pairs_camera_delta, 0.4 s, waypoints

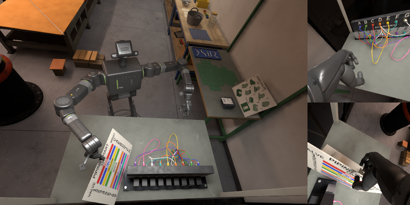R -334 342 857, 34 62 71, -92 4 40, 21, tips 17 21 106, 17 72 108, 7 43 74, -10 40 66, -22 39 60. L 241 95 1210, -45 65 62, -51 -75 42, 15, tips 17 -26 107, 18 -68 108, 7 -43 74, -10 -40 66, -22 -39 60. Base. Camera 2057, 15 -56 -81

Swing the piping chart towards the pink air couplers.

R: position x=+9 y=+16 z=+18 rotation rx=-0.1 ry=+0.1 rz=-0.1 thumb thumb_x=-1 thumb_y=+0 thumb_z=+0 index index_x=+0 index_y=+0 index_z=+0 middle middle_x=+0 middle_y=+0 middle_z=-1 ring ring_x=+0 ring_y=+0 ring_z=-1 little little_x=+0 little_y=+0 little_z=+0 | L: position x=+0 y=+0 z=+0 rotation rx=-0.1 ry=+0.1 rz=-0.1 grip=+1 thumb thumb_x=+0 thumb_y=+0 thumb_z=+0 index index_x=+0 index_y=+0 index_z=+0 middle middle_x=+0 middle_y=+0 middle_z=+0 ring ring_x=+0 ring_y=+0 ring_z=+0 little little_x=+0 little_y=+0 little_z=+0 | base forward=+0 left=+0 turn_left=+0.0
